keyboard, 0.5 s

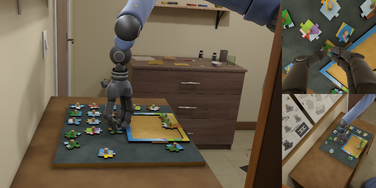R -57 457 1049, 0 100 0, 64 0 77, 12, tips 0 -17 176, 15 17 178, -15 17 178. Base. Camera 510, 2 30 95, 100 -7 0

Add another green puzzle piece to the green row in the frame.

> f4 x8 index 0 1 0 middle 0 -6 0
